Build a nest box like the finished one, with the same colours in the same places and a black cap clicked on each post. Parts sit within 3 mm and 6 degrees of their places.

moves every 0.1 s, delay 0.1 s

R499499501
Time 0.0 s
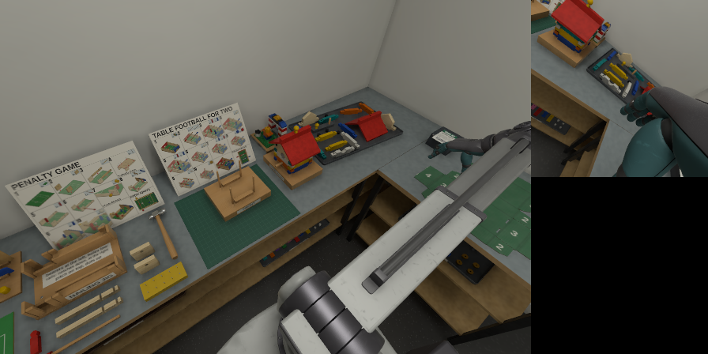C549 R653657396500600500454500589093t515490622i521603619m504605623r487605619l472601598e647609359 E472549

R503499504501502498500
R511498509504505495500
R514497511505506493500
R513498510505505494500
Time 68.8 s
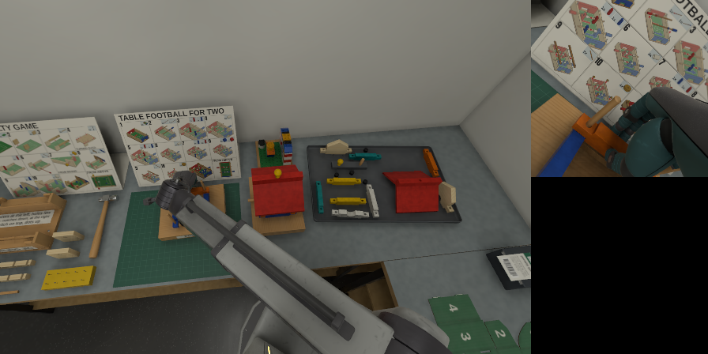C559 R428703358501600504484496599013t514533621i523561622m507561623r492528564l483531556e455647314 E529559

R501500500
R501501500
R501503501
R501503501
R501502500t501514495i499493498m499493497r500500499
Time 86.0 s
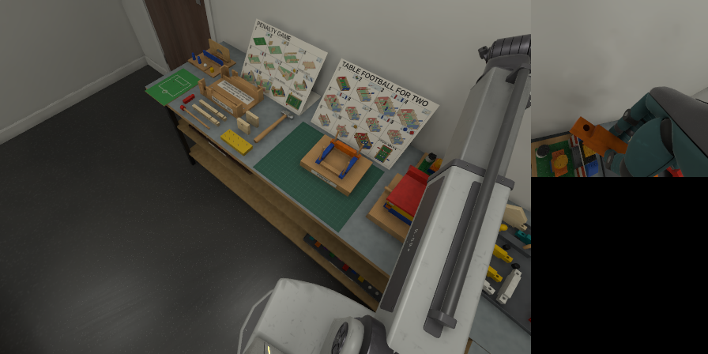C560 R664638382500600500600500500013t515532622i523559622m506561623r492529563l483531556e624592357 E529559

B497500517
B497500517
B497500516
B497500515
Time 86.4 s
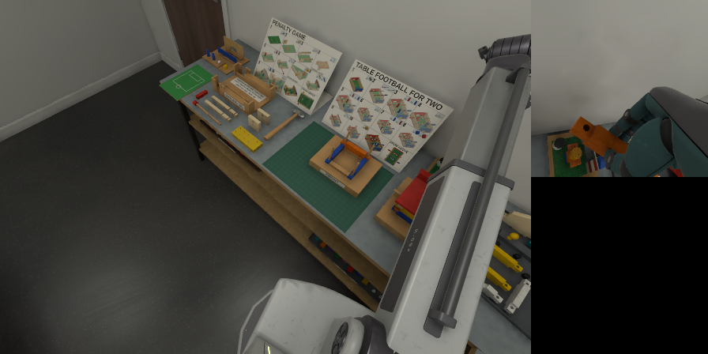C559 R666635386500600500600500499013t515532622i523559622m506561623r492529563l483531556e625590361 E529559

B497500514
B498500513
B498500512
B498500512
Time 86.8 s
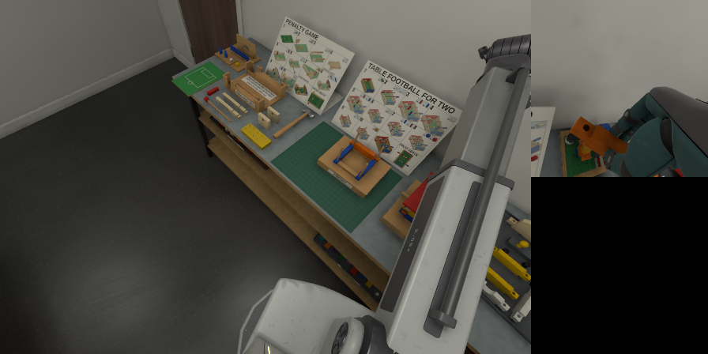C559 R666634387500600500600500499013t515532622i523559622m506561623r492529563l483531556e626588362 E529559

B498500511
B498500509
Rt502517494 B499501507
B499501506
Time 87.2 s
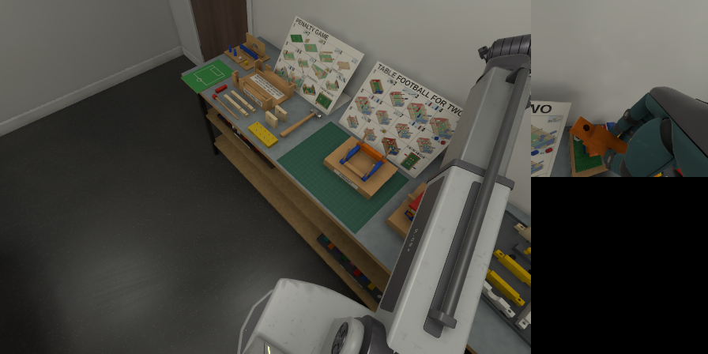C559 R668633388500600500600500500013t515532622i523559622m506561623r492529563l483531556e628587363 E529559

B499500504
B499499503
hold
hold
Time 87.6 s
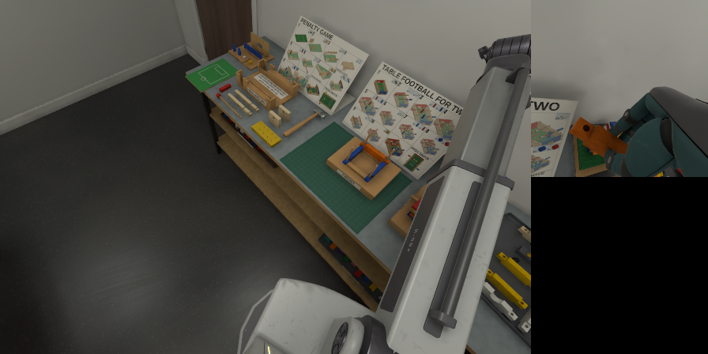C559 R667633387500600500600500500013t515532622i523559622m506561623r492529563l483531556e626588362 E529559

hold
hold
hold
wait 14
E492498
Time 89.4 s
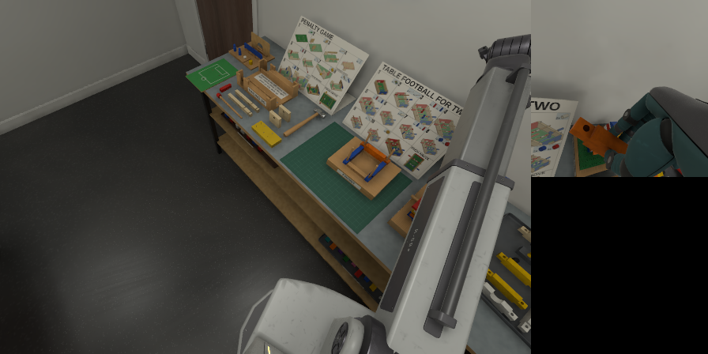C559 R668634386500600500600500499013t515532622i523559622m506561623r492529563l483531556e628588361 E529559

E470494
E438488
E405481
E378476
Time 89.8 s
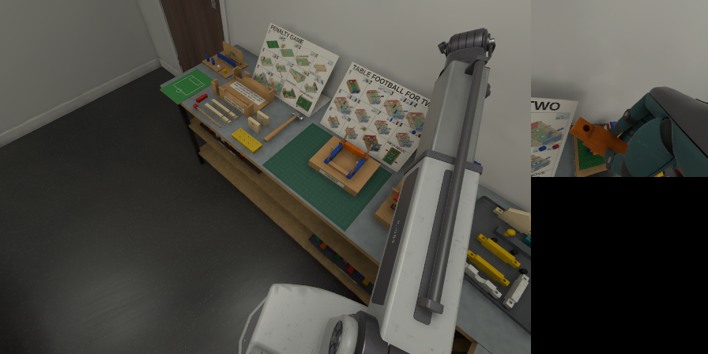C557 R649639405500600500600500510013t515532622i523559622m506561623r492529563l483531556e611593377 E520557

E361473
E357473
E365474
E386478
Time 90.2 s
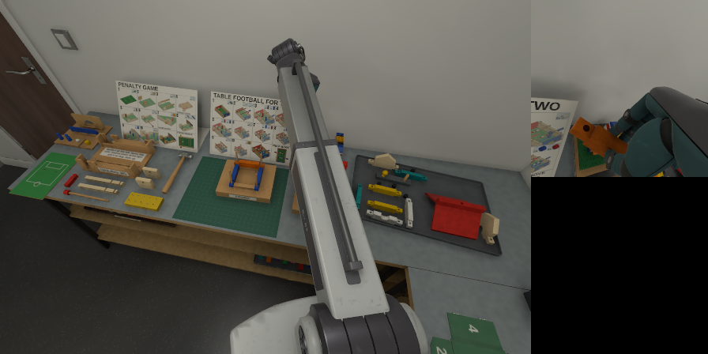C551 R533636461500600500579500562013t515532622i523559622m506561623r492529563l483531556e517590416 E486551

E416484
E451490
hold
hold
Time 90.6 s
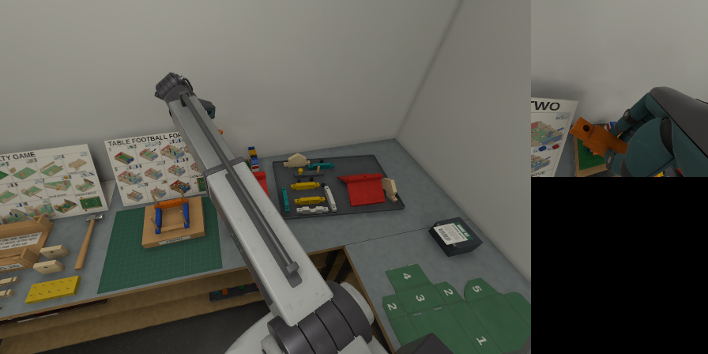C546 R437639450500600500546500589013t515532622i523559622m506561623r492529563l483531556e440593402 E465547

hold
hold
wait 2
R499496497500499500500
R496494492500497500500
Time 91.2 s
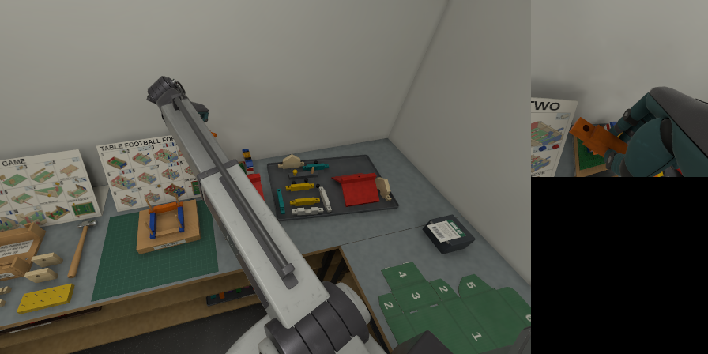C546 R431639448500600500543500590013t515532622i523559622m506561623r492529563l483531556e436593400 E464546

R491500482500494500500
R485507472500490500500
R481515463500488500500
R479521459500488500500
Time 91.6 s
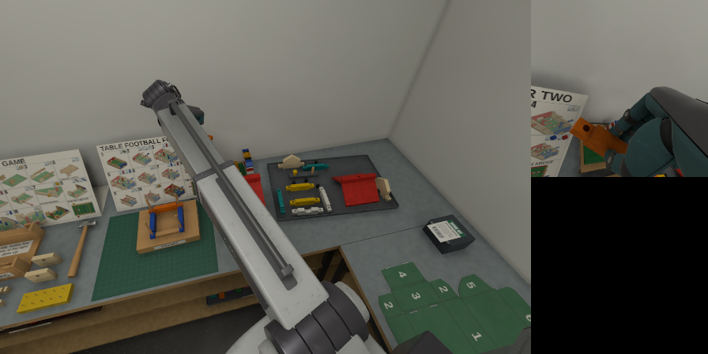C546 R427639440500600501535499594013t515532622i523559622m506561623r492529563l483531556e435594392 E464546

R478524458500488501500
R478524458500488501500
R479526458500489500500
R479527459500489500500
